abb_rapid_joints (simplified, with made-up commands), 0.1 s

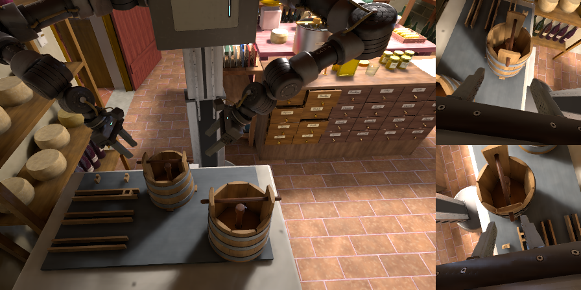R joints 69 66 -92 121 -53 -4 -123, 402 -293 239, 7 45 -89, 99 -16 0, 42. L joints 83 20 -111 106 -28 -1 -108, 437 -40 263, -8 -67 -74, -99 12 0, 80. Torso joints 938. Base. Camera 973 -92 774, -71 10 -70, 16 99 -1
T_ROB_R: MoveAbsJ [69.4,66.5,-91.6,121.2,-52.8,-3.8,-122.7], v10, fine, tool0;
T_ROB_R: g_MoveTo 42.0;
T_ROB_L: MoveAbsJ [83.0,20.5,-111.2,106.3,-27.9,-1.4,-107.7], v10, fine, tool0;
T_ROB_L: g_MoveTo 79.6;
Set_torso [937.9];
Set_base [0.0,0.0,0.0];

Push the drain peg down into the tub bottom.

T_ROB_R: MoveAbsJ [74.6,54.8,-95.1,122.8,-62.3,-11.8,-109.4], v500, fine, tool0;
T_ROB_L: MoveAbsJ [82.8,20.5,-111.2,106.2,-27.8,-1.4,-107.9], v10, fine, tool0;
Set_torso [939.0];
